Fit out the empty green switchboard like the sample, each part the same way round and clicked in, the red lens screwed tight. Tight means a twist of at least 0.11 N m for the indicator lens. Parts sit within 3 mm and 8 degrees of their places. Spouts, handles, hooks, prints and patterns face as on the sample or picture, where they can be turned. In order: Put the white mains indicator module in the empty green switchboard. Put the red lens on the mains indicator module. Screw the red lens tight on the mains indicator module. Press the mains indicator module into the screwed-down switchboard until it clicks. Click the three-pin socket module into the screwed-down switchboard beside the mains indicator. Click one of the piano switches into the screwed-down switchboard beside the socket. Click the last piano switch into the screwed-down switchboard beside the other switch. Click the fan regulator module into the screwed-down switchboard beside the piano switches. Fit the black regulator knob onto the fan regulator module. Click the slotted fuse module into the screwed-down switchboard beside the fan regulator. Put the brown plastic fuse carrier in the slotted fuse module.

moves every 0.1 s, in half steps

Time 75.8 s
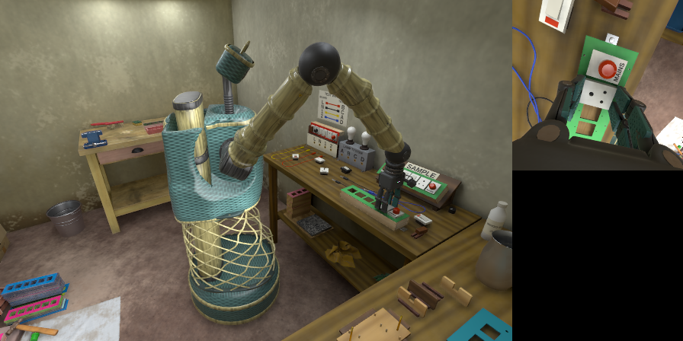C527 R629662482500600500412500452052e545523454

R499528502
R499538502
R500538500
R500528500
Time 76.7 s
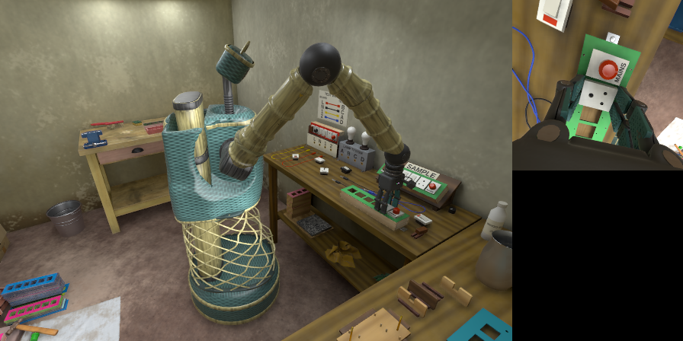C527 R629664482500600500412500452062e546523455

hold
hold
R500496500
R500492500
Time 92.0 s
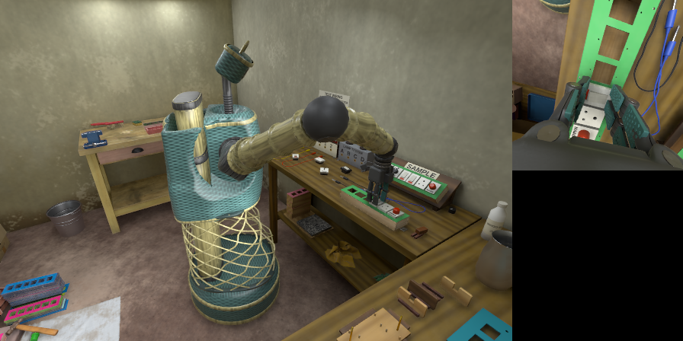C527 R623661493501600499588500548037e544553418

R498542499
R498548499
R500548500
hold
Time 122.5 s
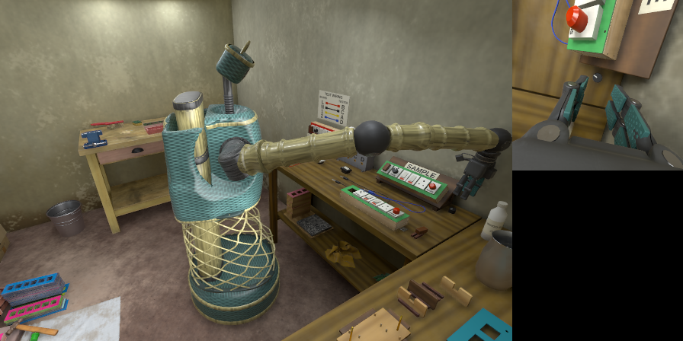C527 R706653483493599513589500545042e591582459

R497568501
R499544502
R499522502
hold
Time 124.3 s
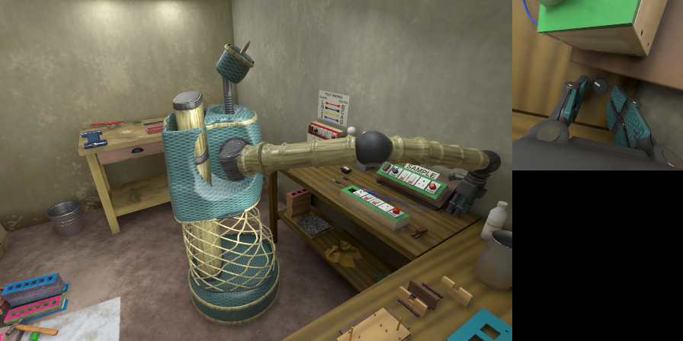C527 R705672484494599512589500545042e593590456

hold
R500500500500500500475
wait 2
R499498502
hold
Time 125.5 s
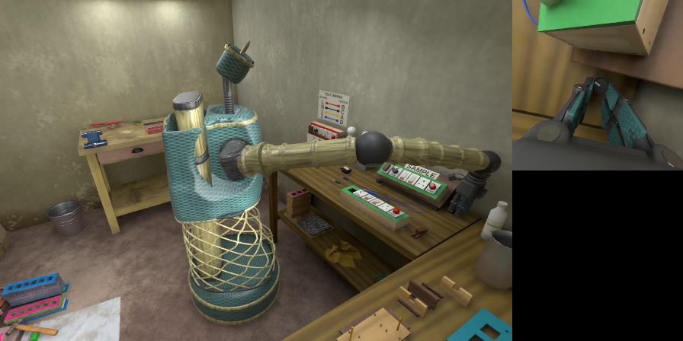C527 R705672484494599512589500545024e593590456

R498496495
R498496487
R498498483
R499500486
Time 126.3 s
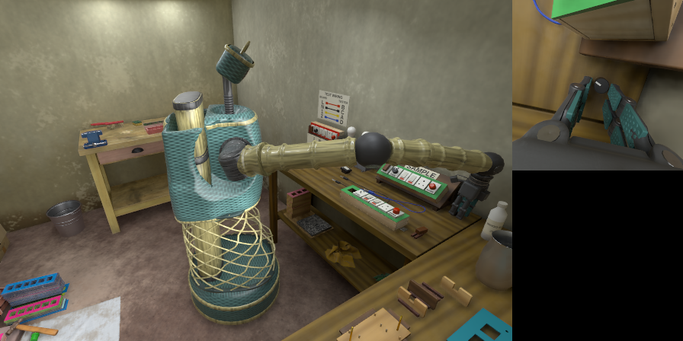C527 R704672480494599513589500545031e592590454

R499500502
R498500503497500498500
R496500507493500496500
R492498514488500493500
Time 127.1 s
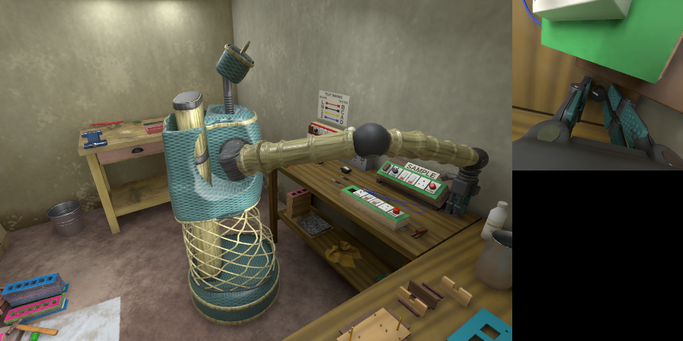C527 R702673483500600501589500545031e590583455

R499500502
R499500502500500500478
R499498502
hold
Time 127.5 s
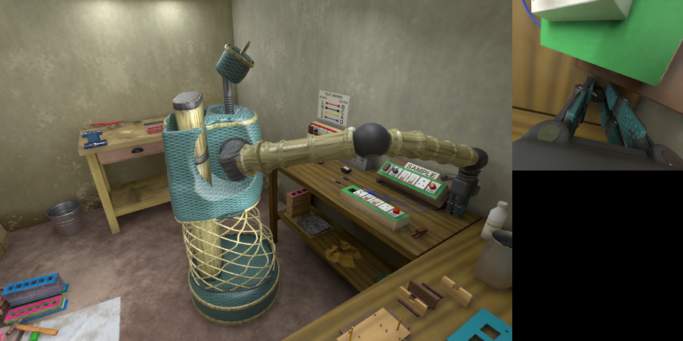C527 R702673484500600500589500545022e590582455

hold
hold
hold
R500490500
R500476500
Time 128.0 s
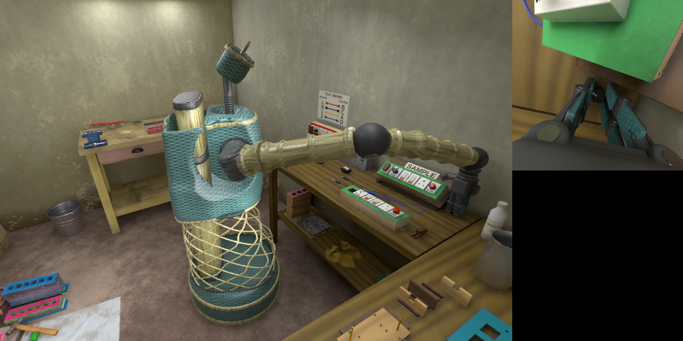C527 R703672483500600500589500545022e590582455

R499450502
R499428502
R499414502e487468502
R496412503498504499500e487466499
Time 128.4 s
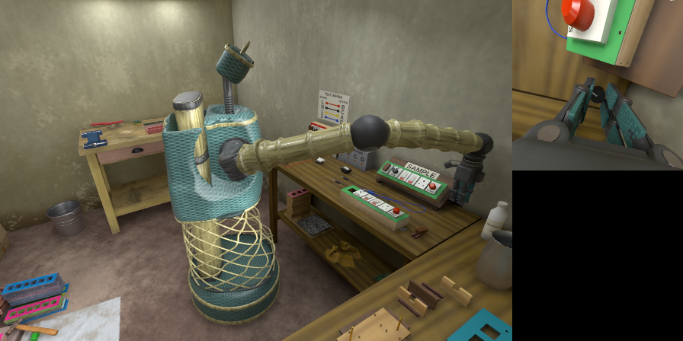C527 R702656484500600500589499545022e588576456

R486422504493516492500
R473438508489528482500
R458462513487542474500
R448484515486552467500
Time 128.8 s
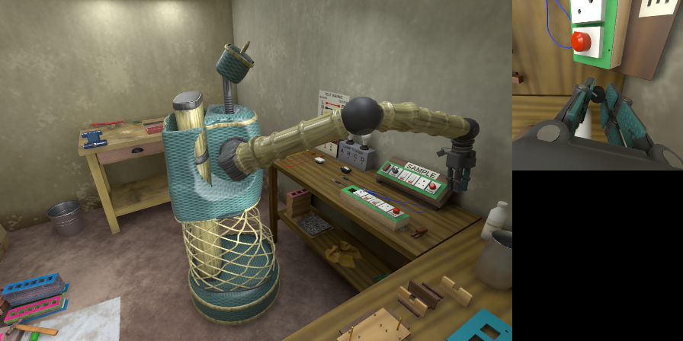C527 R696645486515598490597487521022e579561453

R442496518488556464500e439410498
R436496519494556465500e440406521
R434496520501554466500e444406542
R427496523508558470500e447414546
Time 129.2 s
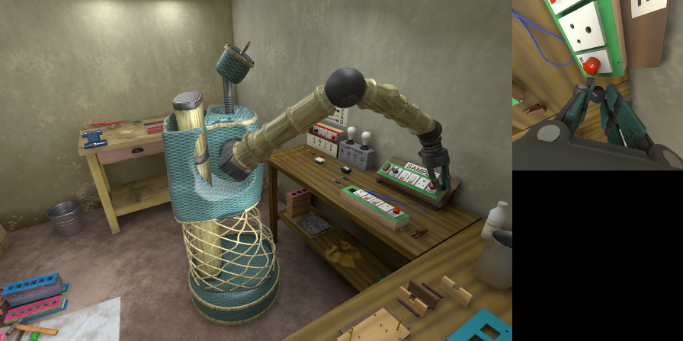C527 R682644490534591477591462482022e566540457

R416498527517564473500e449422542
R409500527524570477500e446430539
R404500529530574480500e446438536
R402498532532574484500
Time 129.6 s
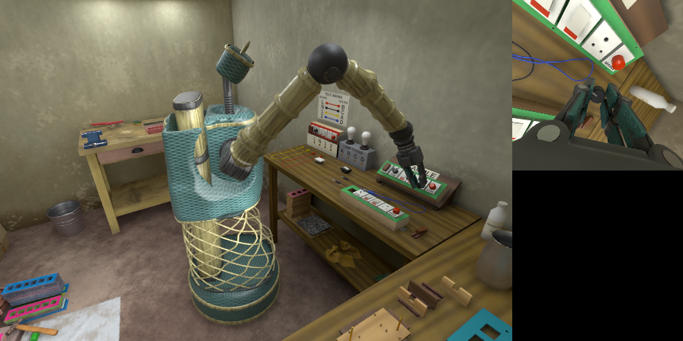C527 R662644496538589475560456433022e554524466

R400498531534576485500
R400500531536576486500
R402500532536576488500e445452540
R402500532537578495500e449464522
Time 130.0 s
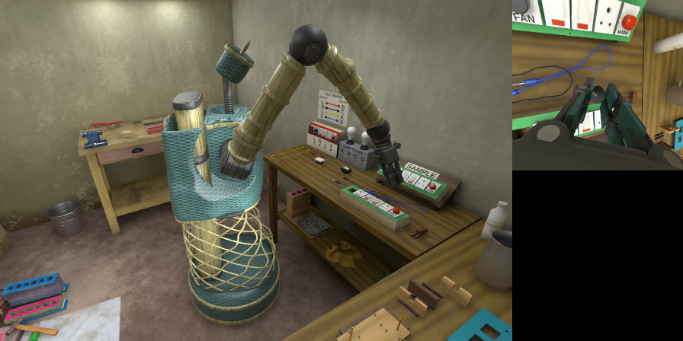C527 R639644502535591479507475403022e541511476

R402500532539578508500e456480485
R405500534542578519500e467498452
R411502533540578527500e481510439
R424506529533570532500
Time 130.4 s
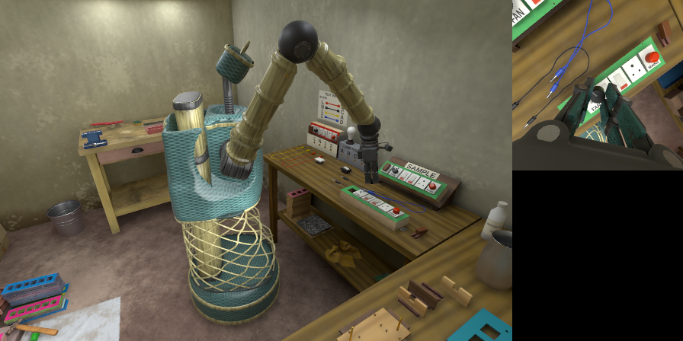C527 R619645509513599492453499412022e532509471

R447512521524554527500
R469518515514536519500
R486524508508518511500
R498526503
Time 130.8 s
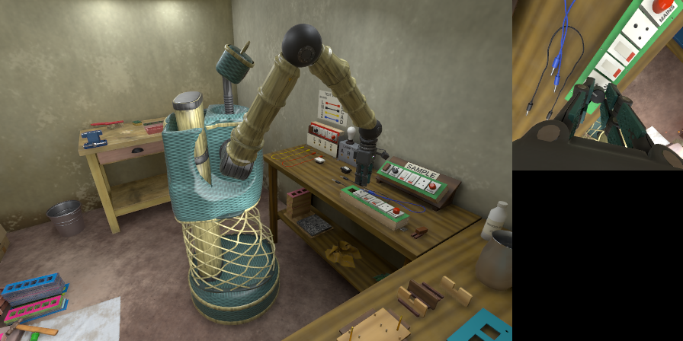C527 R613649511500600500434500425022e534511467

R502522501
R499516502
R499510502e509506496
hold
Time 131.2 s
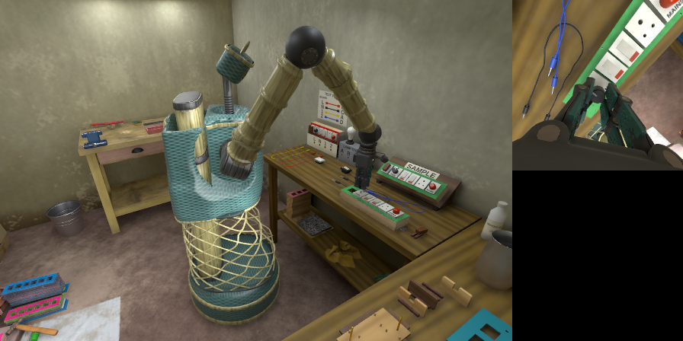C527 R613653511500600500434500424022e537513467

hold
hold
hold
hold
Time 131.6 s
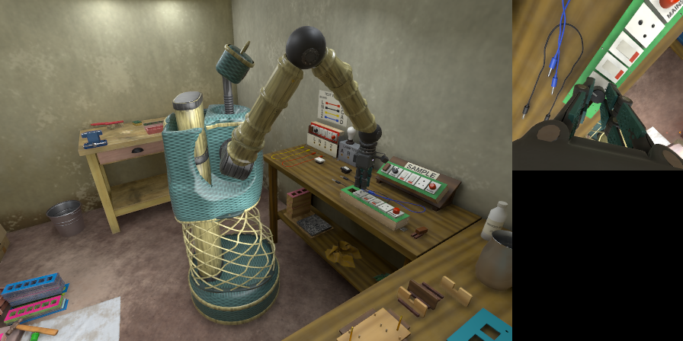C527 R613653511500600500434500424022e537513467

R502506501500490500500
R502510501500482500500
R502514501500484500500
R499516502500490500500
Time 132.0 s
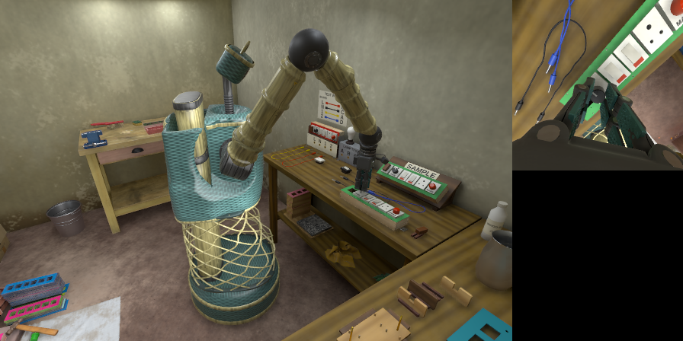C527 R613655511500600500443500418022e539514465

R499518502
R500518500
R500522500
R500524500
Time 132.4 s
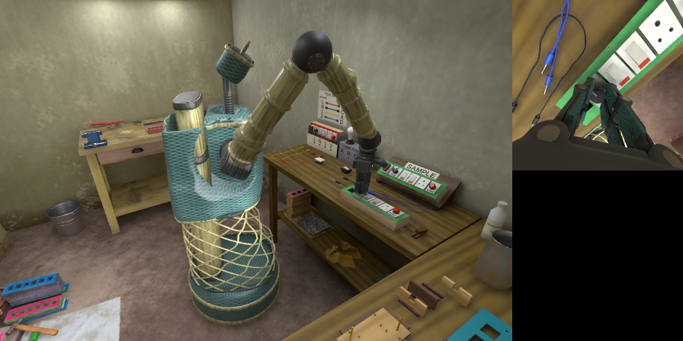C527 R613659511500600500443500418022e542516466

R500526500
R500532500e520514502
R500534500e519516499
Re518512501
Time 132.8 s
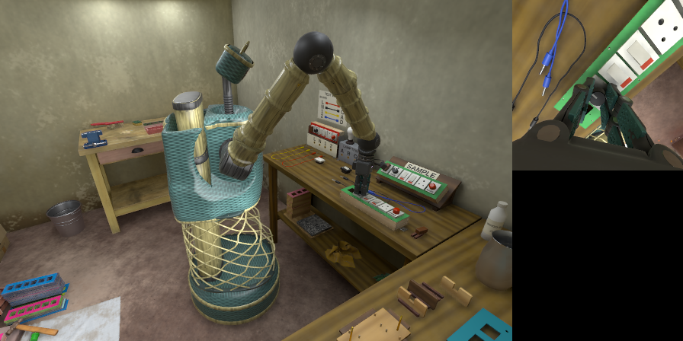C527 R613661511501600500443500418022e543517466

hold
hold
R500510500
R500502500502500501512
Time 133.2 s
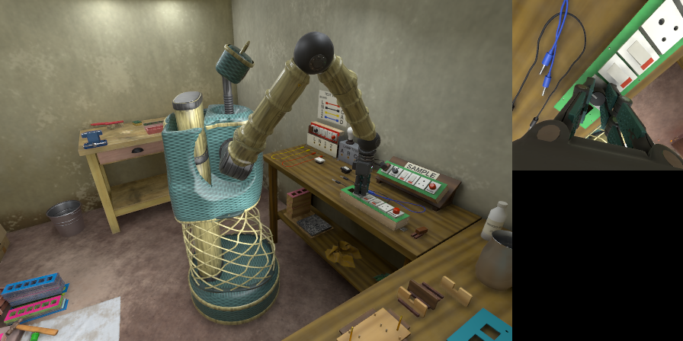C527 R613661511500600500443500418021e543517466

R500500500
R500502500
R500500500
R500498500
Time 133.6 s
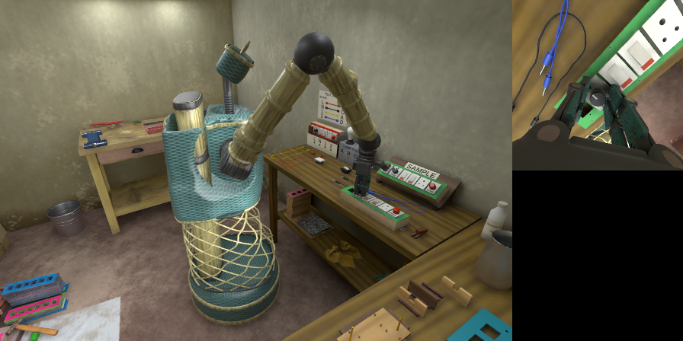C527 R613661511500600500443500418033e543517466

R500494500
R499486502
R497476501
R497468501
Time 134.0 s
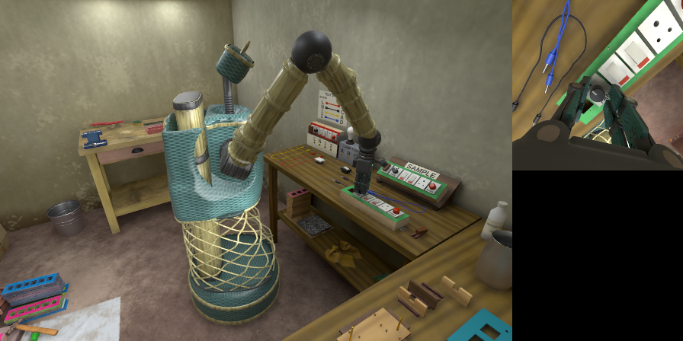C527 R613657511500600500443500418033e541516465

R500472500
R500484500
R500494500
hold
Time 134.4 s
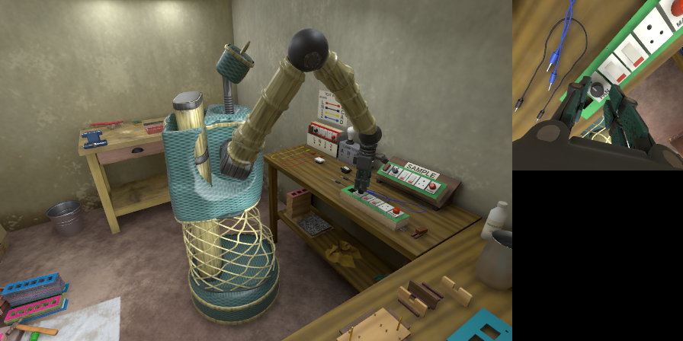C527 R613654511500600501443500418033e538514464

hold
R499500502500500500480
hold
hold
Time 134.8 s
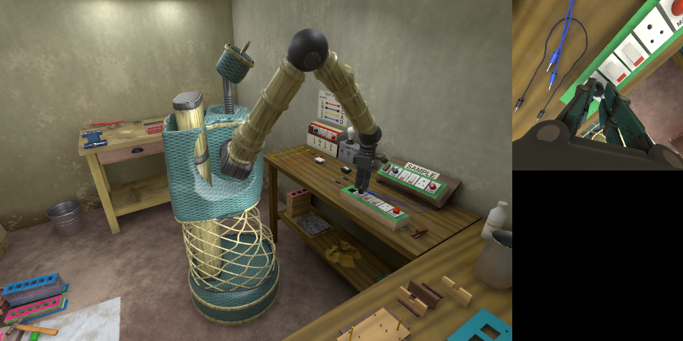C527 R613654511500600501443500418013e538514464

hold
R502502501
R502506501
R500510500
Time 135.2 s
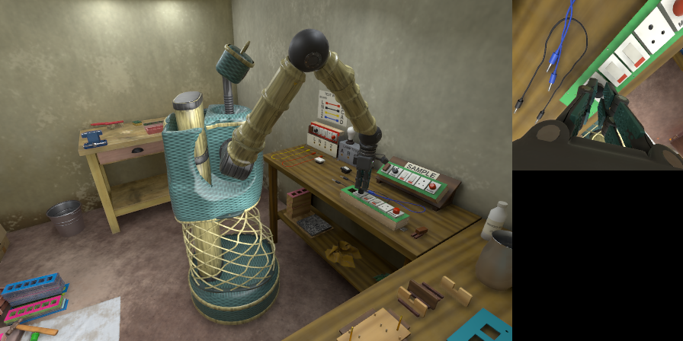C527 R613655511500600501443501418013e539515464

R498512499
R499514502
R499518502
R499522502e516508504
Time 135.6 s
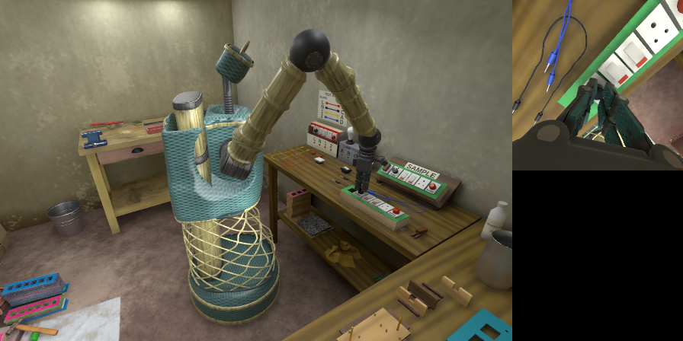C527 R613657511500600500443501418013e540515465

R500532500e520512505
R500540500e524514506
R500546500e527516508
R500548500e529516509
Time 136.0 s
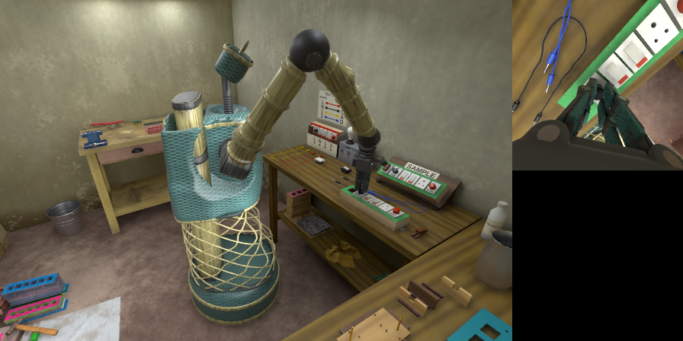C527 R613657511501600500443501418014e541515466

R500550500e527516508
R500550500501500503497e527518508
R500550500501500503509e528518507
Re528516507
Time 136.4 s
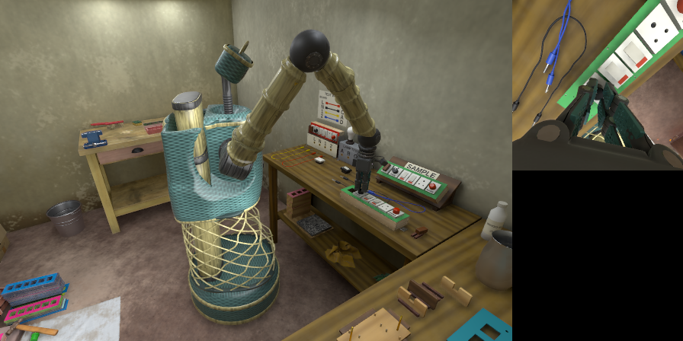C527 R613657511501600500443500418013e541515466

hold
hold
hold
R500524500
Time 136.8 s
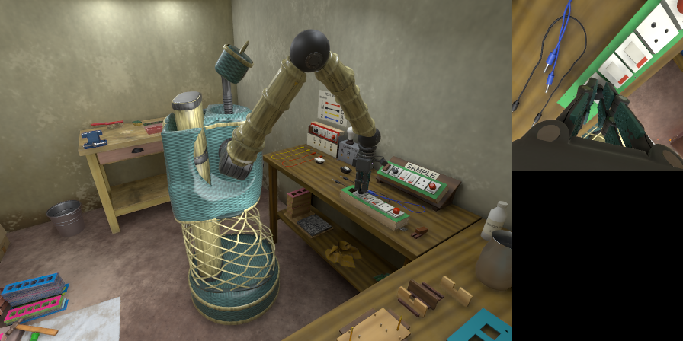C527 R613657511500600500443500418013e541515466

R500502500
R500490500e491498491
R499482502e490496490
R499486502e492494493
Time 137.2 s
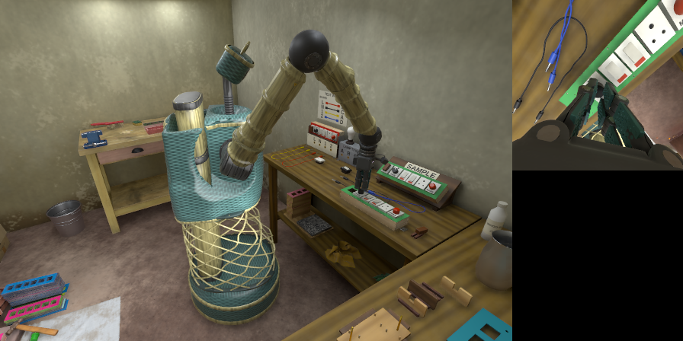C527 R613655511500600500443500418013e539515465

Re498496499
hold
R500500500
hold
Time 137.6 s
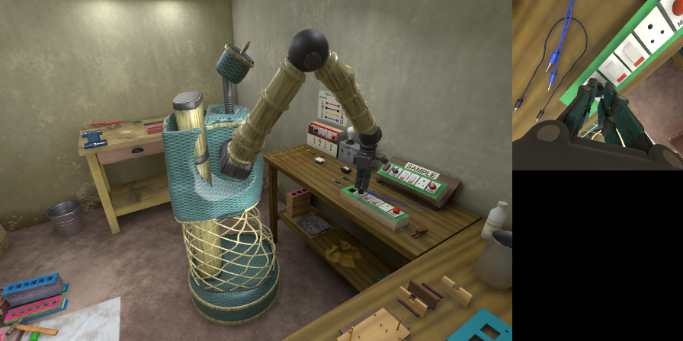C527 R613655511500600500443500418013e539515464

R500492500
R499484502
R498484508499498497500
R497490517497494494540
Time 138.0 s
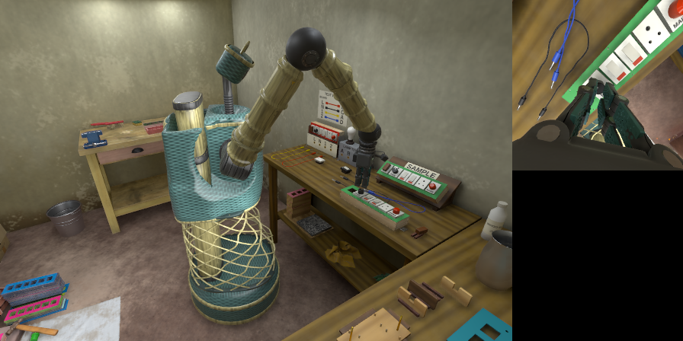C527 R613652512501600500444501417013e537513465

R495498538493486487540
R490500563488478480540e488466587
R484500585486472476533e482460618
R481498604487470474500e475458644
